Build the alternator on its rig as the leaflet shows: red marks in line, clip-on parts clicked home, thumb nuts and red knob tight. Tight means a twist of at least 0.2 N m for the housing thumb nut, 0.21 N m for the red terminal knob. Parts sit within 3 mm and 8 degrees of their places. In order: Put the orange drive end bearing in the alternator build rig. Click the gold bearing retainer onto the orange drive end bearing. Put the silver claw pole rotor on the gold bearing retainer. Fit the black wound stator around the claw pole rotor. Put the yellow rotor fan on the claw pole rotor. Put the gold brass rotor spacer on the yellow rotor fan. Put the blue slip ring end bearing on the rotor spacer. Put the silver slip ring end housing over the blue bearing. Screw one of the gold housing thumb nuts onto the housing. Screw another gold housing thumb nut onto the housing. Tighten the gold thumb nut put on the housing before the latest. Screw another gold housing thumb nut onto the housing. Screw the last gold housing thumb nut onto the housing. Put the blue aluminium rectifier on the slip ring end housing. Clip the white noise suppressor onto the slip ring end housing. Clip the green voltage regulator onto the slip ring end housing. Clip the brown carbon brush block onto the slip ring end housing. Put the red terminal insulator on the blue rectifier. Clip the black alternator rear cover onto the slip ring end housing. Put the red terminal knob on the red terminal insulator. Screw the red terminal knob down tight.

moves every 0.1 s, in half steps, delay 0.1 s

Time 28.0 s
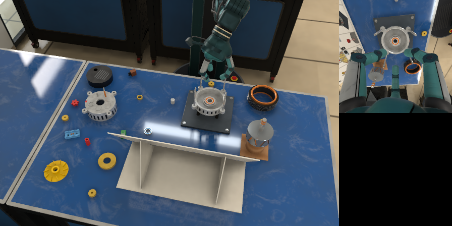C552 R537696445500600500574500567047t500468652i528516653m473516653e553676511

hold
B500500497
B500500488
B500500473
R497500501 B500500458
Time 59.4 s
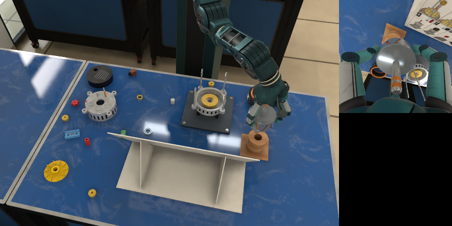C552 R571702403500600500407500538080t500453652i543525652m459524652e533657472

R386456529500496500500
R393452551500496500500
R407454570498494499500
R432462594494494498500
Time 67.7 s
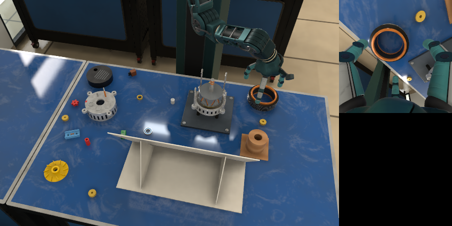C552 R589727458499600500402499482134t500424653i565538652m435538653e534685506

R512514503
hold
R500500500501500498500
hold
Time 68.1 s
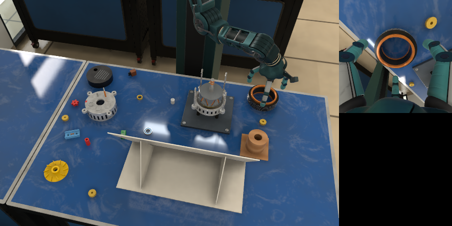C552 R593731459499600499402499479134t500424653i565538652m435538653e536684507

hold
R499504497
R499510497
R501520498
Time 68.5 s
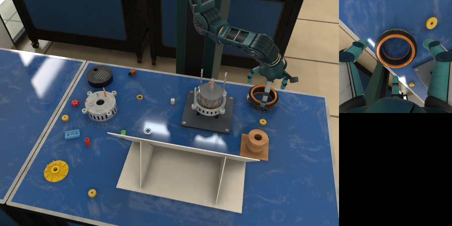C552 R593731458500600500402500478134t500424653i565538652m435538653e536684506

R500530500
R500536500
R499536502
R500526500
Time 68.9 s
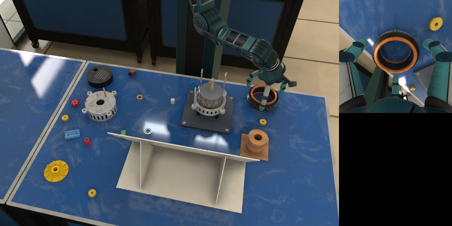C552 R593737458500600500402500479134t500424653i565538652m435538653e535684506

R500514500
hold
hold
hold
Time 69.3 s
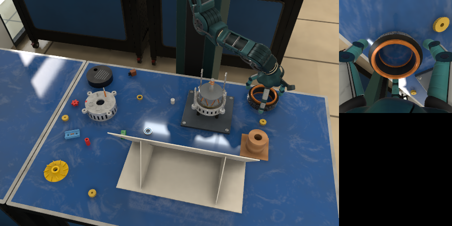C552 R593741458500600500402500478134t500424653i565538652m435538653e535685507

Rt500507500i495497500m504498500
Rt500512500i490494500m509495500
Rt500511500i489494500m510494500
Rt500507500i490494500m510494500
Rt500498501i494496501m505497501
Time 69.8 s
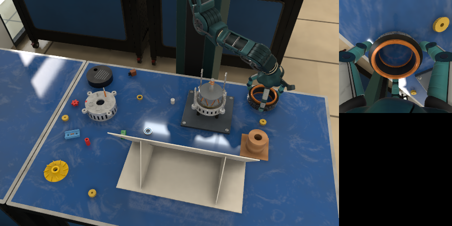C552 R593741458500600500402500478116t500434652i557533652m442533653e535685507

Rt500510502i479488501m519489501
Rt500523500i465480496m533481497
Rt500528499i461477494m538478495
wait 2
R500476500m537478495
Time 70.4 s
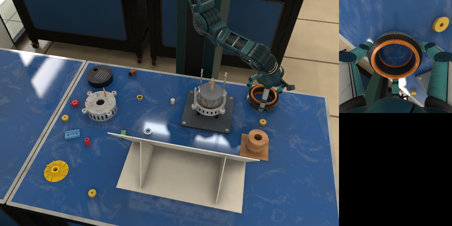C552 R593741458500600500402500479113t500435654i555532653m444532653e535685507

R500450500498500499500i462477494m537478495
R504412498
R502380501497500498500
R499368502495500497500
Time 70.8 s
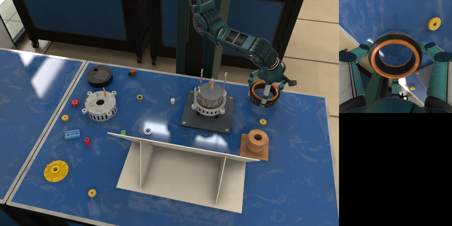C552 R593733458500600500402500479113t500435654i555532653m444532653e535685507

R499372502496500495500
R500378500498500496500i462477494m537478495
R501380498497500498500i463477494m537477495
R500394500497500498500i463477494m537477495
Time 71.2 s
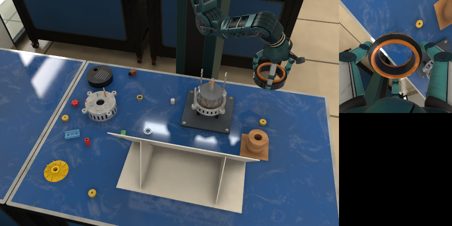C552 R593707459503600497402503478113t500435654i555532653m444532653e538682503

R499412502i463476494m537477495
R499434502498500499500i463476494m537477495
R499454502i463476494m537477495
R500474500i463476494m537477495
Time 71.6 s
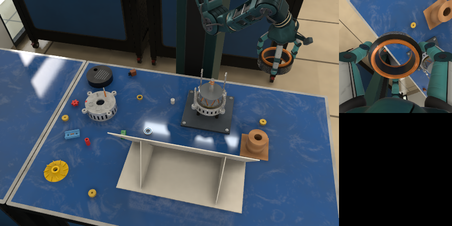C552 R593690458504600495402503478113t500435654i555532653m444532653e543677497

Ri463476494m536477495
Ri463476494m536477495
R499492502i463476494m536477495
Ri463476494m536476495
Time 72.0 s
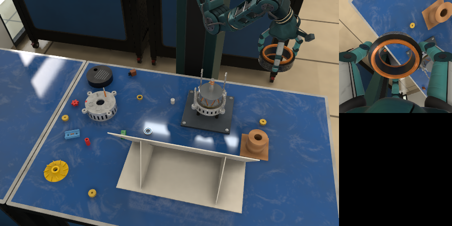C552 R593688458504600495402503478113t500435654i555532653m444532653e544675496

Ri463476494m536476495
R498492503i463476494m536476495
Rt500526499i463475494m536476495
R498492503i463475494m536476495
Ri463475494m536476495
Ri463475494m536476495
Ri463475494m536476495
Ri464475494m536476495 B500500498
Ri464475494m536476495 B500500492
Ri464475494m536475495 B500500484
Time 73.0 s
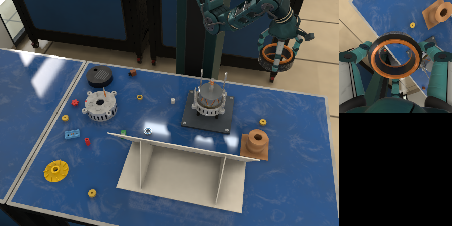C552 R593687458504600495402503478113t500435654i555532653m444532653e543675496

Ri464475494m536475495 B500500475
Ri464475494m536475495 B500500466
Ri464474494m536475495 B500500457
R494494501i464474494m536475495 B500500450
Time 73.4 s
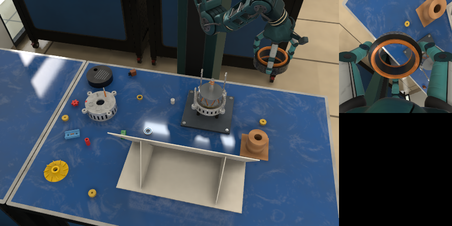C552 R588687455504600495401503484113t500435654i555532653m444532653e539675495

Ri464474494m536475495 B500500444
Ri464474494m536475495 B500500438
R499492502i464474494m536475495 B500500432
Ri464474494m535475495 B500500426
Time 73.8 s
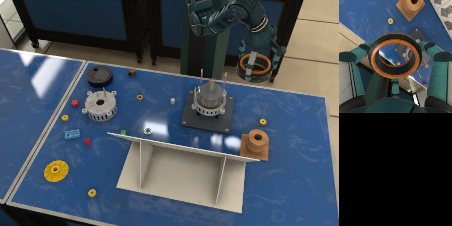C552 R569688445503600494400503501112t500435654i555532653m444532653e529676493

Ri464474494m535475495 B500500423
Ri464474494m535474495 B500500420
Ri464474494m535474495 B500500417
Ri464474494m535474495 B500500415
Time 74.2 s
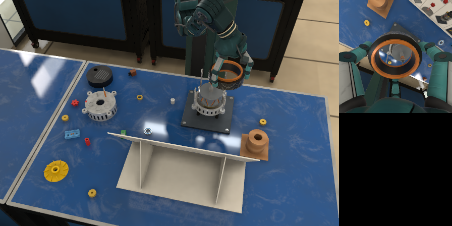C552 R543688437502600494403503523112t500435654i555532653m444532653e515676492

Ri464473494m535474495 B500500414
Ri464473494m535474495 B500500415
Ri464473494m535474495 B500500417
Ri465473494m535474495 B500500419
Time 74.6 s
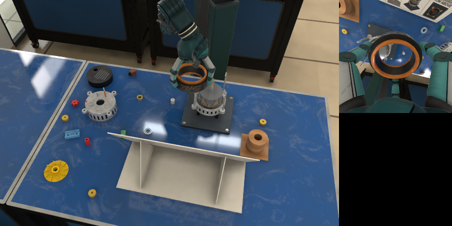C552 R512688435500600493412503547112t500435654i555532653m444532653e499676496

R501492503i465473494m535474495 B500500422
Ri465473494m535474495 B500500426
Ri465473494m535474495 B500500431
Ri465473494m535474495 B500500436
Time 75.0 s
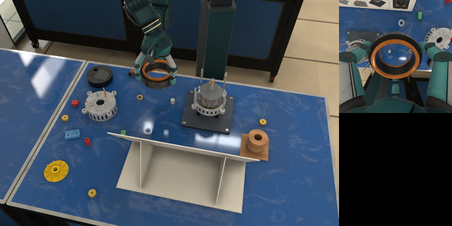C552 R485688441499600494425503566112t500435654i555532653m444532653e486676503

Ri465473494m535474495 B500500442
Ri465473494m535474495 B500500450
Ri465473494m535474495 B500500457
Rt500527498i465473494m535474495 B500500465
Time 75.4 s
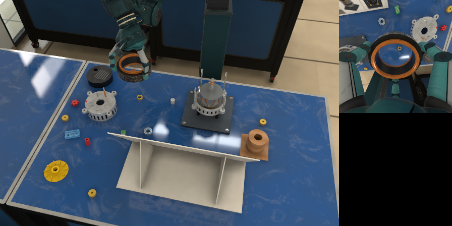C552 R466688449498600494437503578112t500435654i555532653m444532653e478676510

R504492501i465473494m534474495 B500500473
Ri465473494m534474495 B500500482
Ri465473494m534474495 B500500491
Ri465473494m534474495 B504500498
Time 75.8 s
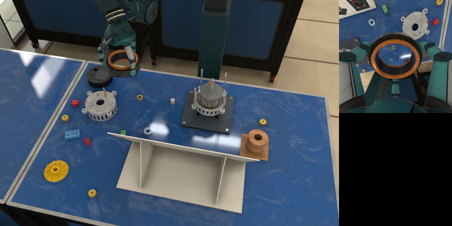C552 R457688454497600494444503583112t500435653i555532653m444532653e474676513

Ri465473494m534474495 B516500501
Ri465473494m534474495 B531500501
R491494503498500499500i465473494m534474495 B544500500
Ri465473494m534474495 B554500500
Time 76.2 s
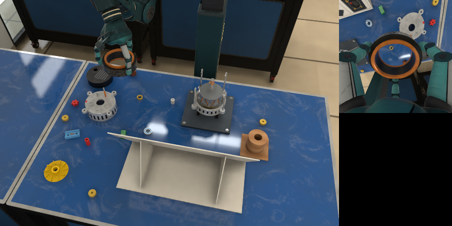C552 R454687455496600494444503583112t500435653i555532653m444532653e468676515

Ri465473494m534474495 B559500500
Ri465473494m534474495 B559500501
Ri465473494m534474495 B553500501
Ri465473494m534474495 B544500500
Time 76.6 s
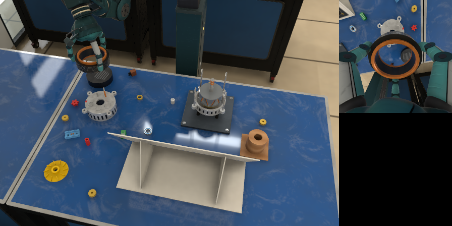C552 R427688460497600494444504583112t500435653i555532653m444532653e445676520

Ri466473494m534474495 B531500500
Ri466473494m534474495 B516500500
Ri466473494m534473495 B504500502
Rt500527498i466473494m534473495 B500500507
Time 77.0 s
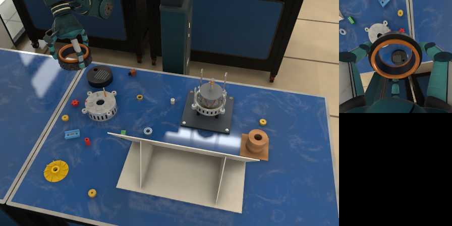C552 R413688463498600494444504583112t500435653i555532653m444532653e431676523

Ri466473494m534473495 B499500515
Ri466473494m534473495 B500500523
R498494503i466472494m534473495 B500500530
Ri466472494m534473495 B500500536
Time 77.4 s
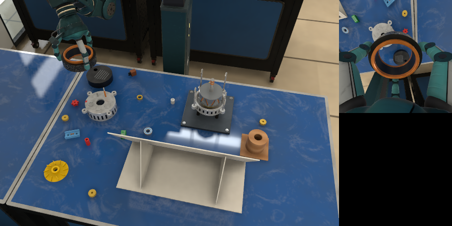C552 R418687461497600494442504581112t500435653i555532653m444532653e433676521

Ri466472494m534473495 B500500543
Ri466472494m533473495 B500500549
R504492501i466472494m533473495 B500500555
R502492501i466472494m533473495 B500500559
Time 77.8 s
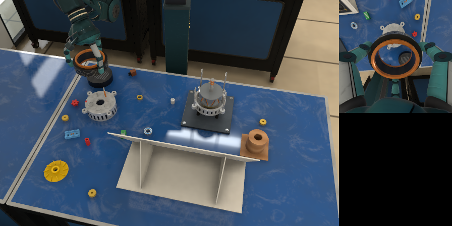C552 R429688455498600493433504574112t500435653i555532653m444532653e438676516

Rt500528498i466472494m533473495 B500500565
R501492503i466472494m533473495 B500500570
Ri466472494m533473495 B500500574
R503492502i466472494m533473495 B500500577
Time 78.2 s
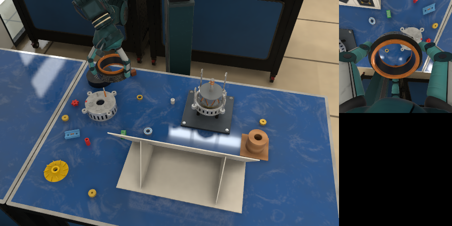C552 R450688448499600493421504561112t500435653i555532653m444532653e448676509

R503492502500498500500i466472494m533473495 B500500580
Ri466472494m533473495 B500500583
Ri466472494m533473495 B500500585
Ri466472494m533473495 B500500586
